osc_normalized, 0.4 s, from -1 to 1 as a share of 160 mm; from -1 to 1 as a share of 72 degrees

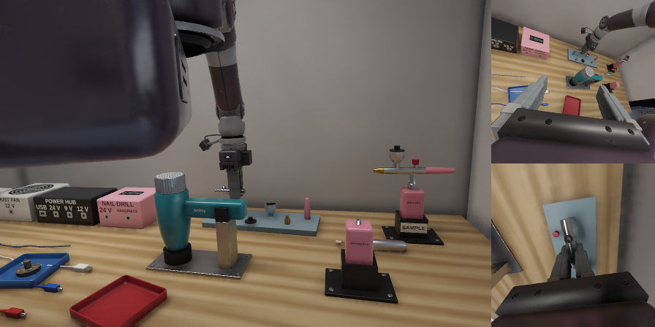R 564 -304 944, 0 -1 -100, 91 -41 0, 14. L 328 94 1212, 49 -65 -58, -56 -75 36, 94. Base. Camera -228 -229 1177, 97 -13 -19, -14 -99 -6

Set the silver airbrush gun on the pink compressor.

[-0.293, -0.184, 0.200, 0.005, 0.001, 0.477, 0.99, -0.003, 0.001, 0.001, 0.000, 0.000, 0.000, -1.00, 0.000, 0.000, 0.000]
